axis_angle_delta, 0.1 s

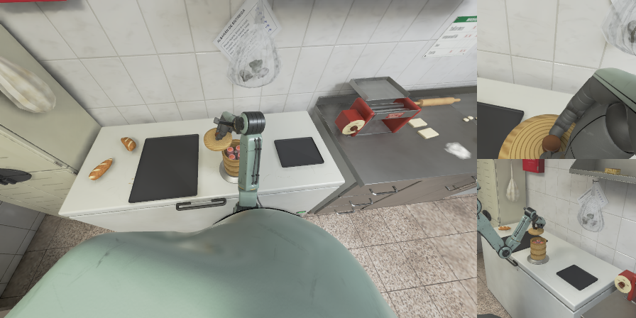R 507 335 268, -21 46 -86, 89 45 3, 9, tips 19 36 149, 21 74 150, 8 54 76, -13 51 68. Base. Head 26 56. Camera 94 31 807, 50 25 -83, 44 -90 0

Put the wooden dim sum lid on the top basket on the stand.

position: 1.0 -5.4 0.5; rotation: -0.20 0.38 0.90 1.1; gripper: 0.0; thumb: 0.1 0.9 -0.2; index: 0.1 -0.9 -0.3; middle: 0.0 0.0 0.0; ring: 0.0 -0.1 0.0
base: 0.0 0.0 0.0
